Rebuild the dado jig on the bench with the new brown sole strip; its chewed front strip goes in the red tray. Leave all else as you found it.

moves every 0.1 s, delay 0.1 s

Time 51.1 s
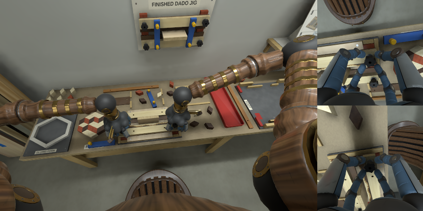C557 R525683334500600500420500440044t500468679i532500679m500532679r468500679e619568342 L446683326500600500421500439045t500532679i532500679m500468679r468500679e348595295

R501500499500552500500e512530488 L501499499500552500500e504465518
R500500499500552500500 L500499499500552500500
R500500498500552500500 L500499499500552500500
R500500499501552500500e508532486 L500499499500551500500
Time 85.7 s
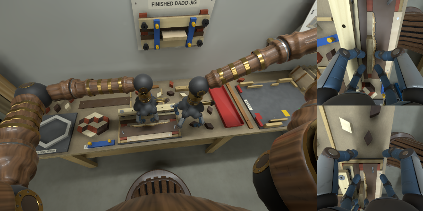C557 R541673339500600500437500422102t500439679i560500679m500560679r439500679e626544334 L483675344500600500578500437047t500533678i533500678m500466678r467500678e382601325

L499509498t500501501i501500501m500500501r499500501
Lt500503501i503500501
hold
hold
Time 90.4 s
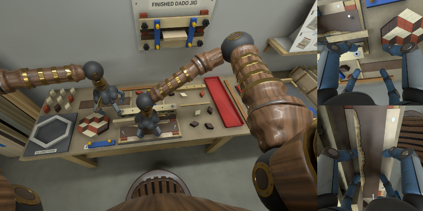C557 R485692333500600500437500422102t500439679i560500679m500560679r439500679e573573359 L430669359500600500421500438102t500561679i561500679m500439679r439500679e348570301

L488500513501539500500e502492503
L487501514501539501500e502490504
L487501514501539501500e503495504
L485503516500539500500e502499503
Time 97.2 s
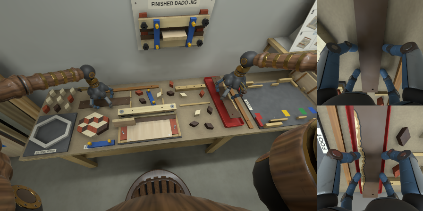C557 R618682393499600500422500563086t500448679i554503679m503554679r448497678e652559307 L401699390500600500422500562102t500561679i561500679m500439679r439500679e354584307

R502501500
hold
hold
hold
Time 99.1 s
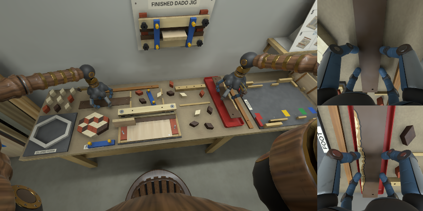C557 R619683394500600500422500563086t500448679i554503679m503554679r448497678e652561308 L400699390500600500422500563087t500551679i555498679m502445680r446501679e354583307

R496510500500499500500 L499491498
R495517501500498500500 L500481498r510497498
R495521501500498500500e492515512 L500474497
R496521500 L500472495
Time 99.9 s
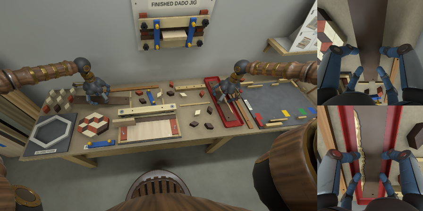C557 R618696395500600500421500561086t500448679i554503679m503554679r448497678e650570311 L401685388500600500422500562075t500551679i553495679m501456676r456500677e350575304

L499500499
L499499499500501500500
hold
hold
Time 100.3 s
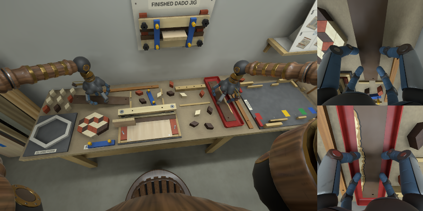C557 R617697395500600500421500561086t500448679i554503679m503554679r448497678e650570311 L401685388500600500422500563074t500551679i553495679m501457676r457500677e350575304

hold
hold
R500499499
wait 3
L498508499
L497518500
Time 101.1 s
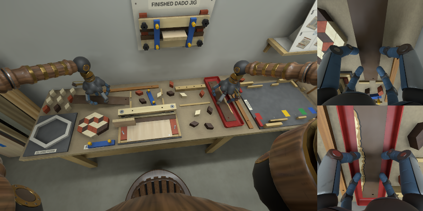C557 R618697395500600500421500561086t500448679i554503679m503554679r448497678e650570311 L401685388500600500422500563074t500551679i553495679m501457676r457500677e350575304

R500498499 L496525501
L495526501
L497522500e507514505
L499515499e506508505
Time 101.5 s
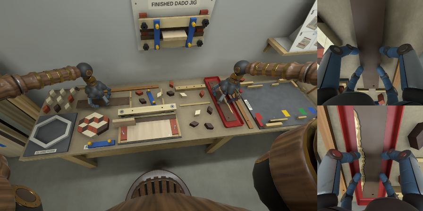C557 R618697395500600500421500561086t500448679i554503679m503554679r448497678e650570311 L399696388500600499422500563074t500551679i553495679m501457676r457500677e352582305

L500507498
hold
L499500499
hold
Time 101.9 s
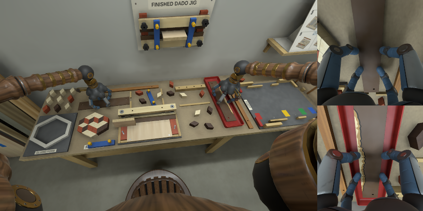C557 R618697395500600500421500561086t500448679i554503679m503554679r448497678e650570311 L399699389500600500422500563074t500551679i553495679m501457676r457500676e353583306

Lt500495498i492504498m499500500
Lt500498499i495504499m499496501r496500501
Lt500505500i503504500m500488502r488500502
Lt500509500i508504500m500484502r483500502
Lt500510500i509504500m500484502r483500502
Lt500506500i507503500m500486502r485500502
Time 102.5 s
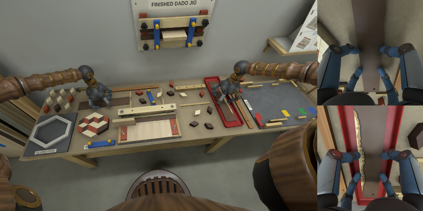C557 R618697395500600500421500561086t500448679i554503679m503554679r448497678e650570311 L399699389500600500422500563086t500555679i555498679m500449677r450500677e353583306

Li503502500m500493501r488500502
Lm500499500r488500502
Lm500502500
Lr491500502
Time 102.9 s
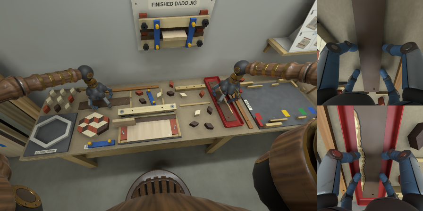C557 R618697395500600500421500561086t500448679i554503679m503554679r448497678e650570312 L399699389500600500422500563104t500561679i561500679m500437679r441500678e353583305

Lr502500500
Lr506500499
hold
hold
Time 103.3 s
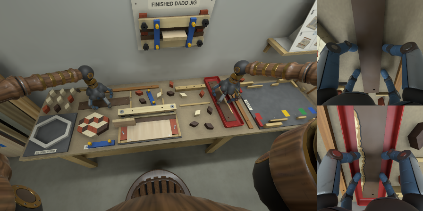C557 R618697394500600500421500561086t500448679i554503679m503554679r448497678e650570311 L399699388500600500422500563102t500561679i561500679m500439679r435500679e353584305

hold
L501501500500498500500r501500500
L502502500500497500500
hold
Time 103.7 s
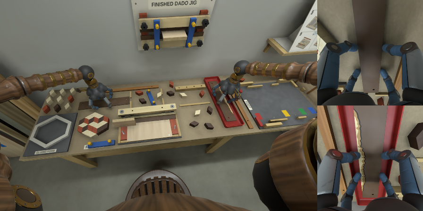C557 R618697395500600500421500561086t500448679i554503679m503554679r448497678e650570311 L400699389500600500421500562102t500561679i561500679m500439679r439500679e353584306

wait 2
Lt500495500i495500500m500506500r505500500
Lt500489500i489500500m500511500r511500500
Lt500488500i488500500m500512500r507500500
Lt500502500i488500500m500499500r498500500
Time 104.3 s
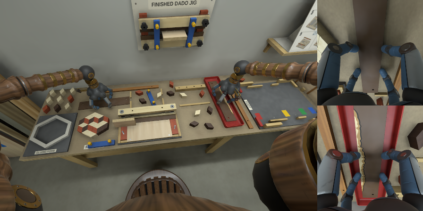C557 R618697395500600500421500561086t500448679i554503679m503554679r448497678e650570311 L400699389500600500421500561091t500555679i556500679m500444679r444500679e353584306

Lt500499499i497501499m499503499r503499499
Lt500496498i493501497m499508497r508499498
Lt500493499i493501497m500510498r511499498
Lt500494499
hold
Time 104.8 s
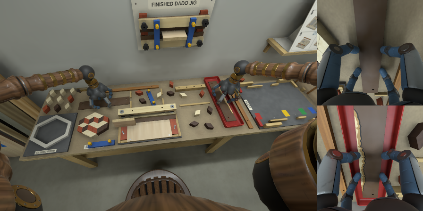C557 R618697395500600500421500561086t500448679i554503679m503554679r448497678e650570311 L400699389500600500421500561087t500553678i554498678m502447679r445502679e353584306

hold
L499493499m498508498
L499484498
L499476497
L500472495e495484497
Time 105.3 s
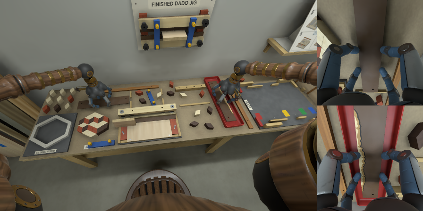C557 R618697394500600500421500561086t500448679i554503679m503554679r448497678e650570311 L400695389500600500421500561086t500553678i554498678m503447679r445502679e353582305

L501473494e496484498
L500478495e497488498
L499488497e500494501
hold
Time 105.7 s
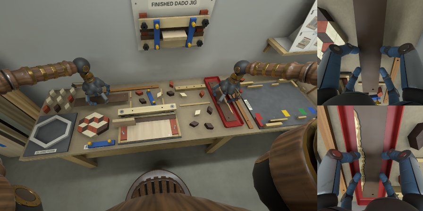C557 R618697395500600500421500561086t500448679i554503679m503554679r448497678e650570311 L400685387500600500421499561086t500553678i554498678m503447679r445502679e350575304

hold
hold
Ri490497498 L506490494
Rt500503499i494497499m497494499r505503499 L514481489
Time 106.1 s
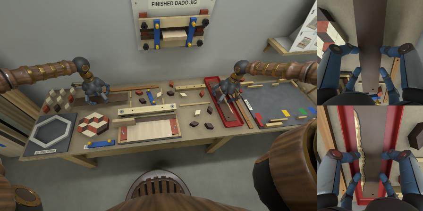C557 R618696394500600500421500561086t500448679i554503679m503554679r448497678e650570311 L400684387500600500421500561086t500553678i554498678m503447679r445502679e350574303

Rt500497500i501497500m497501500r498503500 L521474485500498500500
Rt500493500i505497500m497505500r493503500 L526471482500495500500
R499499499t500492500i506497500m497507500r492504500 L532474478500485499500e501486502
R499499499 L536481476500474499500e505490507
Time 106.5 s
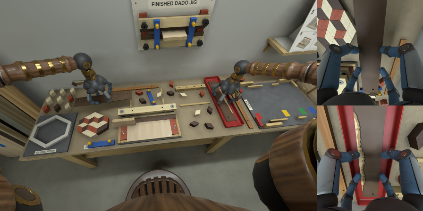C557 R618696395500600500421500561093t500444679i556500679m501556679r444499679e650570311 L410673380500600501417499556086t500553678i554498678m503447679r445502679e349569303

Rm500503500r498501500 L534490477499467500500e507498509
L531497478499465500500e504521504
L530498480500464499500e503528502
L529501479500463499500
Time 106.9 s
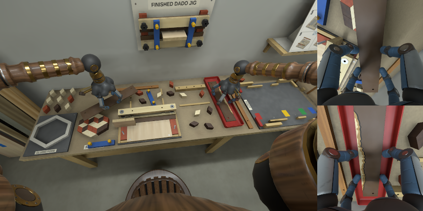C557 R618697395500600500421500561100t500440679i560500679m500560679r440501679e649570311 L425670370499600500400499509086t500553678i554498678m503447679r446503679e349569304

L529499479500463499500
L530499479499463499500
L530500478499463499500e511514510
L530499479500463500500e511511511
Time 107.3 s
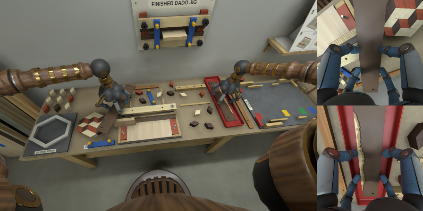C557 R618696395500600500421500561100t500440679i560500679m500560679r440501679e650570311 L438669361500600500411500453086t500553678i554498678m503447679r446503679e352577306

L530499479500463500500e512515511
L529500479500463500500e514520511
L529499479500463499500e514519510
L530499479500463499500e516519511
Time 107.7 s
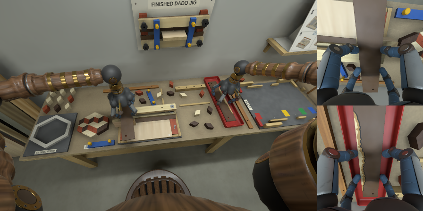C557 R617697395500600500421500561100t500440679i560500679m500560679r440501679e649570311 L451670353500600501451500413086t500553678i554498678m503447679r446503679e356583310

L529499478499463500500e518521512
L529499479499463500500e519521512
L530499479500463499500
L530499479500463499500
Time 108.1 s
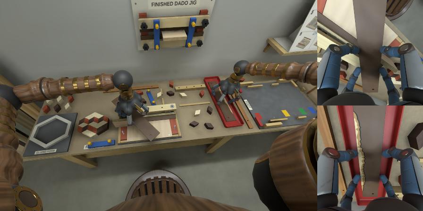C557 R617697395500600500421500561100t500440679i560500679m500560679r440501679e649570312 L465670344500600500505500400086t500553678i554498678m503447679r446503679e364592315

L529499479500463500500
L530499478500462500500e526523511
L529501479500464500500e526520511
L523508485500471500500e521514509
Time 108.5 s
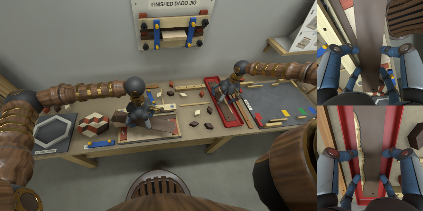C557 R617697395500600500421500561100t500440679i560500679m500560679r440501679e649570312 L478669335500600500559500419086t500553678i554498678m503447679r446503679e374603319

L516516491500480499500e514513503
L506520497500490499500e507512498
L500520500e502510496
L498514501
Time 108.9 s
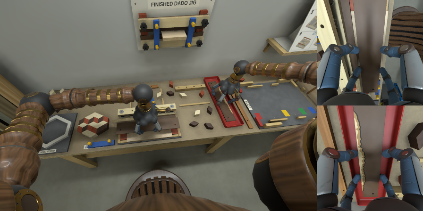C557 R617697395500600500421500561100t500440679i560500679m500560679r440501679e649570312 L484677332500600500578500437086t500553678i554498678m503447679r446503679e380609320

L499506500
L500502499
hold
R499495499 L499499499
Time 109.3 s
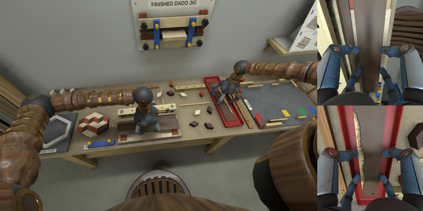C557 R617697395500600500421500561100t500440679i560500679m500560679r440501679e649570312 L484680332500600500577500437086t500553678i554498678m503447679r446503679e381611319

R499488499500499500500 L499498499500499500500
R499473499
R497462497500496500500e502477498 L499499499e501499501
R490463488499485500500e503474495
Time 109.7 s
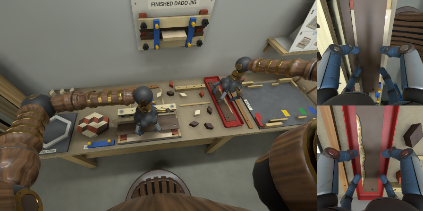C557 R617689395500600500420500560100t500440679i560500679m500560679r440501679e650567310 L484680332500600500578500437086t500553678i554498678m503447679r446503679e380611319

R482472479499473500500e503479494
R477484475500465500500e503487494
R475494473499461500500e502494496
R475498472499461500500e501497498
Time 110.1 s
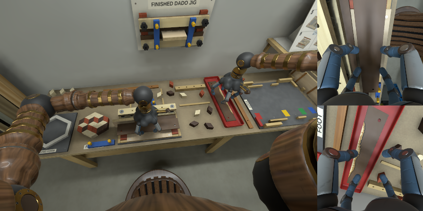C557 R609679386500600500402500521100t500440679i560500679m500560679r440501679e652556307 L484680333500600500578500437086t500553678i554498678m503447679r446503679e381611319

R474500472499461501500e501498498
R474498472500461501500e500497499
R475498472500462501500e500494499
R475498471500462500500
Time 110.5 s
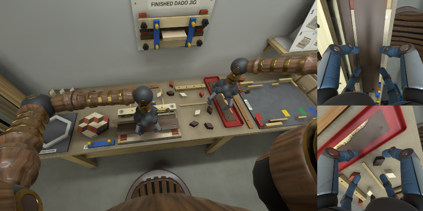C557 R598679374500600500408500461100t500440679i560500679m500560679r440501679e653553305 L484680333500600500578500437086t500553678i554498678m503447679r446503679e381611319

R474499471499461500500
R475498472499461501500e497496504
R475498473499462501500e495494507
R475498472500462500500e494494508
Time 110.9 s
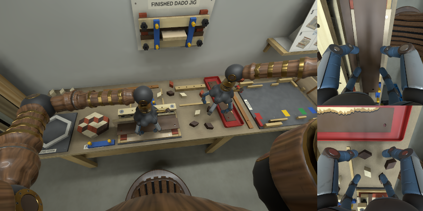C557 R587679362500600499446499416100t500440679i560500679m500560679r440501679e653551305 L484680333500600500578500437086t500553678i554498678m503447679r446503679e381611319

R474499471500461500500e494493509
R474498472500461501500e491495511
R475498473499462501500e491494512
R475499472499462500500e489494515
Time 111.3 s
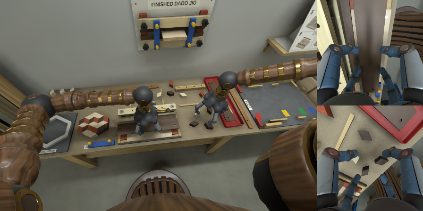C556 R576678351500600500503500400100t500440679i560500679m500560679r440501679e650547308 L484680333500600500578500437086t500553678i554498678m503447679r446503679e381611320

R475498472500461500500e486494517
R475498472500461501500e485495517
R475499471499462501500e484493519
R474499471499462500500e482495522
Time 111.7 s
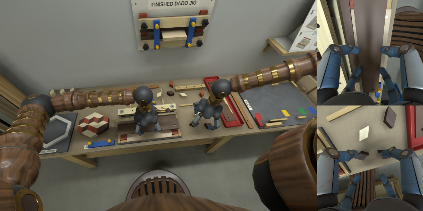C557 R566678339500600499559500419100t500440679i560500679m500560679r440501679e645544315 L484680333500600500578500437086t500553678i554498678m503447679r446503679e381611320

R472499471500462500500e477499525
R467501470500464501500
R464503469500469501500
R465505473500478500500
